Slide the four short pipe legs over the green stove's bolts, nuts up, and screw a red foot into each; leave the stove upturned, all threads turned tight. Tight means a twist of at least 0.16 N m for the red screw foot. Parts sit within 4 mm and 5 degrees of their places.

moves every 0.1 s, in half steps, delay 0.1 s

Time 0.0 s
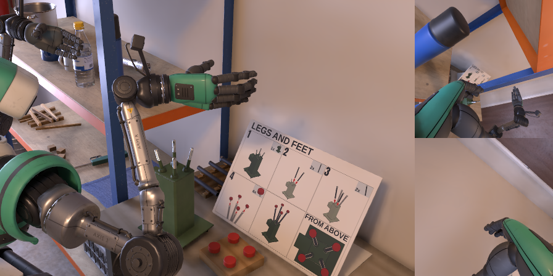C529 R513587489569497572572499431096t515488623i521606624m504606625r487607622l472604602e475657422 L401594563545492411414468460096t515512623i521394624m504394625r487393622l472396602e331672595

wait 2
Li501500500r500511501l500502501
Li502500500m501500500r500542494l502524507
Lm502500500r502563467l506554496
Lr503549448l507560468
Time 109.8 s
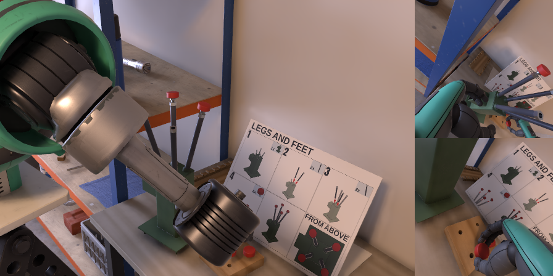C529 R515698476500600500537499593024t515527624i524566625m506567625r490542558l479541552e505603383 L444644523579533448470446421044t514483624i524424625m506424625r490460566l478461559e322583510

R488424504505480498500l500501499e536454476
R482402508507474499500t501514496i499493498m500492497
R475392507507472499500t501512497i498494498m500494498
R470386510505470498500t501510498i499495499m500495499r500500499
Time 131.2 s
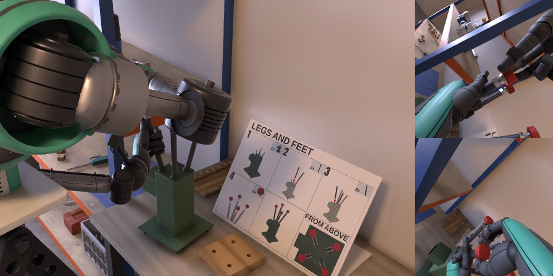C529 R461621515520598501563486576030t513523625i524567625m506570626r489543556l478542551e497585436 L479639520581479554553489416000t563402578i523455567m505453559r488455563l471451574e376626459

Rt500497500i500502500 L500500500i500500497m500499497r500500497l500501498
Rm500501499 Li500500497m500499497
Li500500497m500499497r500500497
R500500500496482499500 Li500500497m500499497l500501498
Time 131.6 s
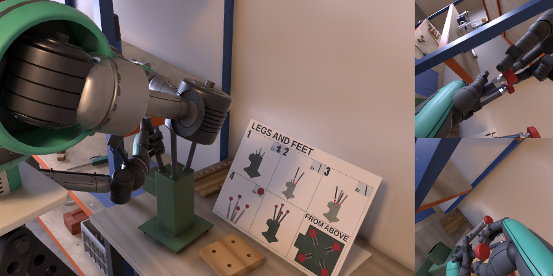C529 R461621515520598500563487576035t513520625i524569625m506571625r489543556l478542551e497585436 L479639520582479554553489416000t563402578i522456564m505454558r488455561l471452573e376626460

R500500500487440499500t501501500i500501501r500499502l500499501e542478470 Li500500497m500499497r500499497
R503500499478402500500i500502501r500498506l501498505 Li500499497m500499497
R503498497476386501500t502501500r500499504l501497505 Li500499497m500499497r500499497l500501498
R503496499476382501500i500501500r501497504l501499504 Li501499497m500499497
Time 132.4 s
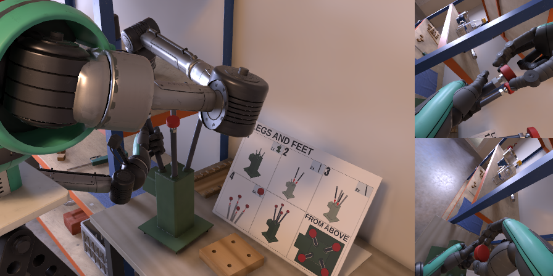C529 R461621515521598499447512584035t515521625i524571626m506571625r490540565l478540558e511575425 L479639521582478554553489416000t564403578i523456559m505455556r488455557l471455571e376626460

R499496502476384501500 Ll500501498
R499496502474382500500 Lr500499497
R497498501474380500500l500499501 Li500499498m500498497
R498498499474380500500t500501500i500496500m500498501r500500501 Ll500501498
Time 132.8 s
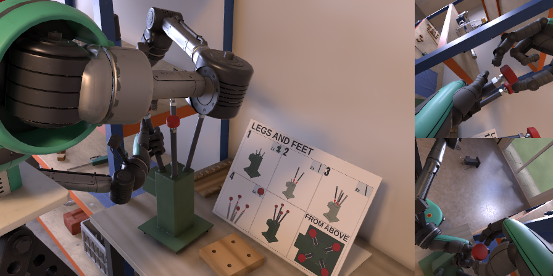C529 R462621515522598500404521518035t515521625i524571626m506571625r490540565l479540558e505572434 L479639521582478554553489416000t564403578i523456558m505455555r488455556l471456569e376626460

R497498497474380500500i500495500m500496501e406456589
R497496497476392501500m500495500
R501494498485438500500t500508499i500497499m500497499r500501500e437468544 Ll500500498
R501496496498492499500t502522494i499490497m499492496r500501498l501501498
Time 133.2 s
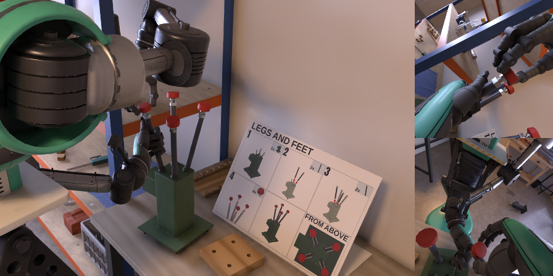C529 R461621515520598500420516442028t515523624i524567626m506567625r490540566l478539559e485564452 L479639521582478553552489416000t564403578i523456558m505455554r488455555l471457567e376626460

R506498496512552498500t503533488i498484495m499487494r500500497e557496467
R504498495520592499500t503527490m500490496r500500497l501500497 Lr499499497l500500498
R501498496523614501500t504525492i497482495m500493498r500500497l500500498
R500498496525618502500t506522493i497484495m500494498r500500497l500500498e591508414 L500502494
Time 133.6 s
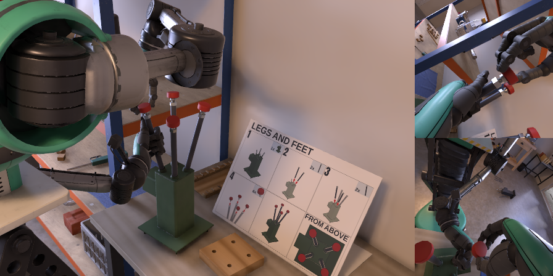C529 R462621515522598500403522490020t512529623i524567625m506562623r490540563l479539556e499565442 L479639521582478553553490416000t564402578i523456557m505455554r487456555l471457566e376626460

R499498497527618502500t506518495i498489497m500496499r500500497l500500498 Ll500500498
R499498497527616502500t506513497i498492498m500500501r500500497l501501498
R497500497526612504500t506510498i499494499m500502501l501501498e541506441
R493500495525608503500t506506499i499496499m500503501r500501497l500501498e520540456 Ll500500498
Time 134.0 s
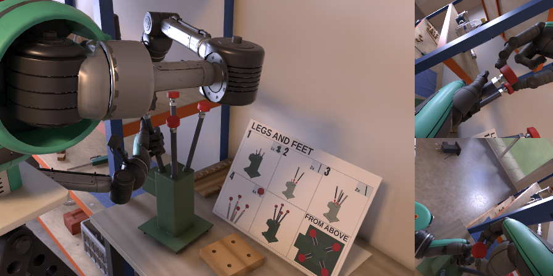C529 R463621515521598500427516566022t513527624i524566625m506562624r490540559l479540554e512565427 L479639521582478553552490415000t564402578i523456557m505455554r487456555l471458565e376626460

R493500497525610502500t505505499m500504501r500501498e500564474
R494500498525614502500t505504499i499497499r500502499
R494500500526616500500t505504500i499498500r500501502l500500501
R494500500526616500500m501500500 Ll500500498
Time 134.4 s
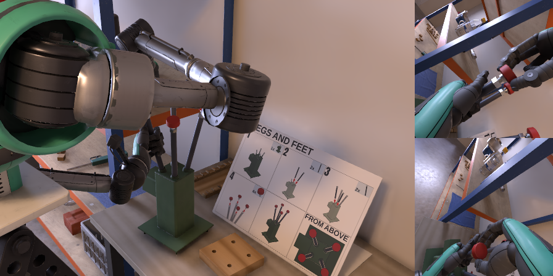C529 R463621515520598499484504599026t512525624i523566625m506566625r490542558l479541552e512574424 L479639521582478553552489415000t564402578i523456557m505455554r487456555l471458564e376626460

R493500501526618500500t502502500i500499500m500499500r500499500
R496500500526614500500t499500500i501500500m499500500l500500499
R496498500518578499500i501502500m499501500e447522546
R498498499t500499500i500503500m500502500r500500499
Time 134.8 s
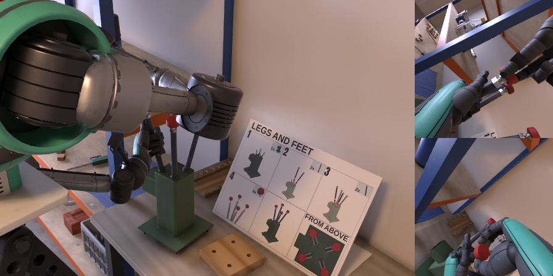C529 R462621515519598500557489581028t512524625i524566626m505567625r490541558l478541553e502582433 L479639521582478553552490415000t564402578i523456557m505455554r487456554l472458563e376626460

R501498498501508498500t500498500i500503500m500502500
R501498496501502498500t500497500i500503500m500503500
Ri500503500m500502500r500500501l500500501
Rt502499500m501502500r500500503l501499504
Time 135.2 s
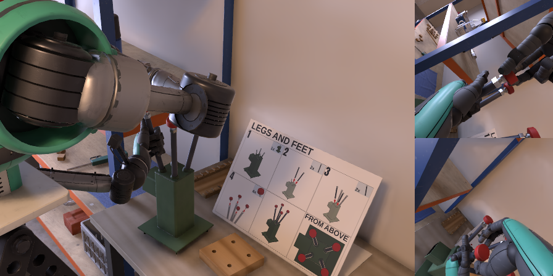C529 R462621515520598500563486576034t512521625i524570626m505570625r490541558l478541552e498582436 L479639521582478553552490415000t564402578i523456557m505455554r487456554l472458563e376626460

R500500500496480500500t502500500r500499503l500499503
R500500500487436499500t502501500l500500503
R501498496478400500500r500500502l500500503e562466447 Ll500500498
R502498494475384498500r500500502l500500502
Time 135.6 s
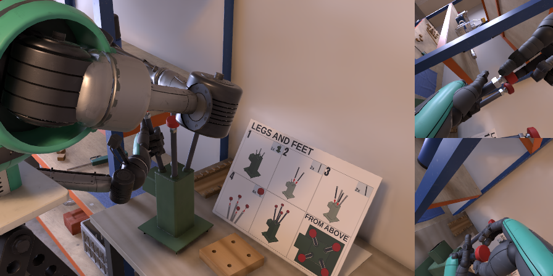C529 R462621515521598500531494595035t514521625i524571626m506571625r491540561l478540557e505579430 L479639521582478553552490415000t564402578i523456557m505455554r487456554l472458563e376626460

R501498496476382501500l500500502
R501498498476384501500t501500500r500500502 Lr500499497
R500496500478386502500e518460492
R500496500478388502500r500500502l501499501
